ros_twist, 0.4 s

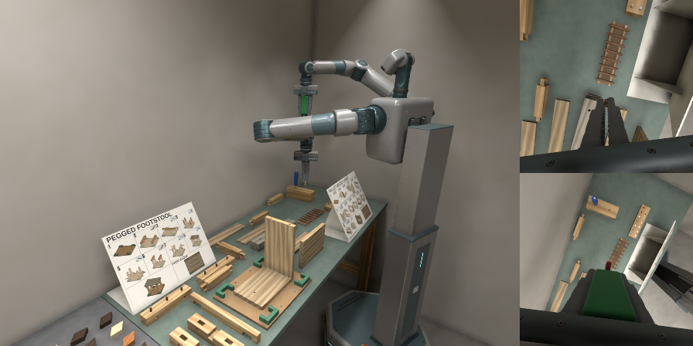R 528 168 620, 0 -1 -100, -82 -57 1, 42. L 402 249 272, -5 0 -100, -75 -66 4, 6. Base. Camera -779 1351 823, 79 -53 -31, -55 -83 1

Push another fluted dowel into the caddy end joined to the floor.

right_twist: {linear: {x: 0.038, y: -0.029, z: 0.087}, angular: {x: 0.00, y: 0.00, z: 0.00}}
right_gripper: {position: 0.032}
left_twist: {linear: {x: 0.048, y: 0.189, z: 0.078}, angular: {x: -0.01, y: -0.07, z: 0.00}}
left_gripper: {position: 0.000}
cmd_vel: {linear: {x: 0.000, y: 0.000}, angular: {z: 0.000}}
